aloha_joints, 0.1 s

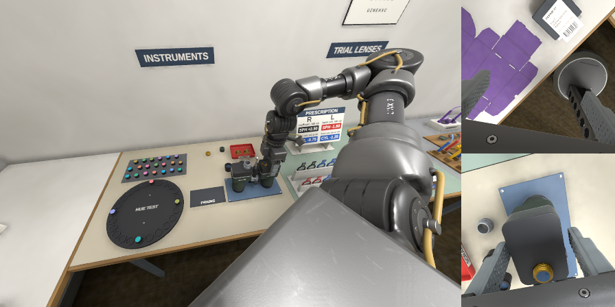R joints 134 70 -138 136 -76 5 -90, 339 -432 995, 0 0 -100, -88 48 0, 70. L joints -3 142 2 102 -73 50 112, 371 529 1269, 0 0 -100, 0 -100 0, 110. Torso joints 763. Base. Head -39 44. Camera 114 -51 1463, 56 -45 -70, -63 -78 0
[-0.051, 2.483, 0.037, 1.775, -1.273, 0.876, 1.958, 1.00, 2.333, 1.224, -2.412, 2.382, -1.324, 0.087, -1.572, 0.64, 0.763, 0.000, 0.000, 0.000, -0.679, 0.769]

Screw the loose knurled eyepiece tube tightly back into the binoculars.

[-0.049, 2.483, 0.036, 1.775, -1.274, 0.876, 1.957, 1.00, 2.384, 1.226, -2.389, 2.394, -1.364, 0.145, -1.561, 0.64, 0.763, 0.000, 0.000, 0.000, -0.678, 0.769]
